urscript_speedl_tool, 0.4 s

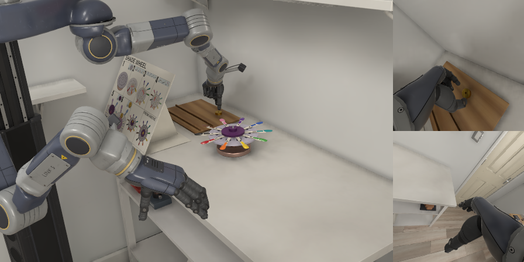R -81 487 725, 8 99 10, 100 -9 5, 96, tips 15 -12 123, 21 106 124, 4 106 125, -13 107 122, -28 104 102. L 43 642 1702, 0 100 0, 13 0 -99, 23, tips 15 -20 125, 15 -73 126, 6 -43 74, -10 -40 66, -22 -39 59. Base. Camera 1496, -3 41 91, 100 7 0

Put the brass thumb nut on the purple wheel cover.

speedl(in_tool([-0.001, 0.000, 0.001, 0.00, 0.00, 0.00]), a=5) # right
rq_move(0) # right
set_thumb([0.000, 0.000, 0.000]) # right
set_index([0.000, 0.000, 0.000]) # right
set_middle([0.000, 0.000, 0.000]) # right
set_ring([0.000, 0.000, 0.000]) # right
set_little([0.000, 0.000, 0.000]) # right
speedl(in_tool([0.002, -0.001, 0.017, -0.01, -0.01, 0.01]), a=5) # left
rq_move(193) # left
set_thumb([0.000, 0.000, 0.000]) # left
set_index([0.000, 0.000, 0.000]) # left
set_middle([0.000, 0.000, 0.000]) # left
set_ring([0.000, 0.000, 0.000]) # left
set_little([0.000, 0.000, 0.000]) # left
set_base([0.000, 0.000, 0.000])
